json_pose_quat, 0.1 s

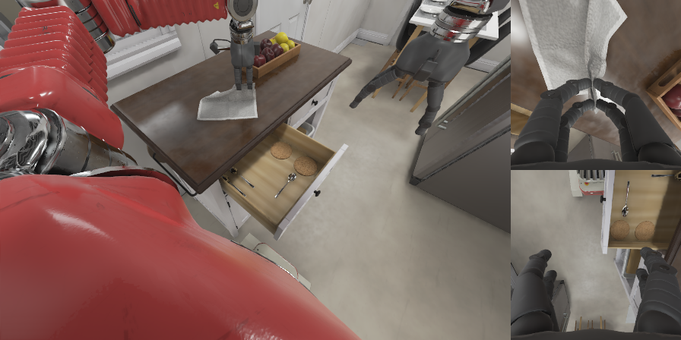R 543 1 1061, 0 0 -100, 0 100 0, 126, tips 18 -74 147, 18 74 147, -18 74 147, -18 -74 147. L 524 428 985, 17 13 -98, 77 60 21, 0, tips 18 2 147, 18 -14 147, -18 -9 146, -18 6 147. Camera 91 43 1324, 42 33 -84, 62 -79 0
{"right": {"position": [0.543, 0.001, 1.061], "rotation": [0.001, 0.000, -1.000, 0.000], "gripper": 0.126, "thumb": [0.018, -0.074, 0.147], "index": [0.018, 0.074, 0.147], "middle": [-0.018, 0.074, 0.147], "ring": [-0.018, -0.074, 0.147]}, "left": {"position": [0.524, 0.428, 0.985], "rotation": [0.046, 0.437, 0.893, 0.097], "gripper": 0.000, "thumb": [0.018, 0.002, 0.147], "index": [0.018, -0.014, 0.147], "middle": [-0.018, -0.009, 0.146], "ring": [-0.018, 0.006, 0.147]}}

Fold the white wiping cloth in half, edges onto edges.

{"right": {"position": [0.544, 0.001, 1.061]}, "left": {"position": [0.521, 0.427, 0.986], "rotation": [0.048, 0.437, 0.892, 0.102], "thumb": [0.018, -0.028, 0.127], "index": [0.018, 0.028, 0.119], "middle": [-0.018, 0.030, 0.118], "ring": [-0.018, -0.034, 0.116]}}
